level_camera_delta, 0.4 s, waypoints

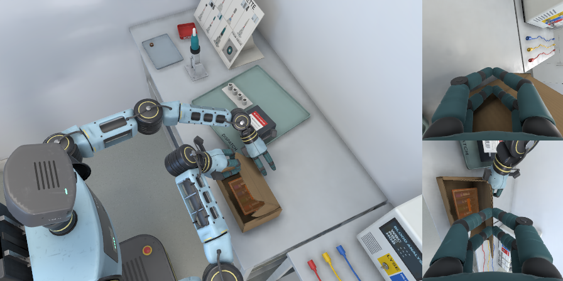R 66 912 457, 64 71 30, 64 -71 29, 0, tips 19 -6 130, 19 4 131, -19 4 131, -19 -6 130. L 204 1092 532, 50 70 -51, 11 -63 -77, 0, tips 19 6 130, 19 -7 131, -19 -6 131, -19 6 131. Base. Camera 1174, 0 86 51, 100 0 0

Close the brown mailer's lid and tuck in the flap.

R477529489500500500500t500505498i500493496m500490496r500508497 L501501500500500500500t500497499i500504498m500504498r500496498 B500500500
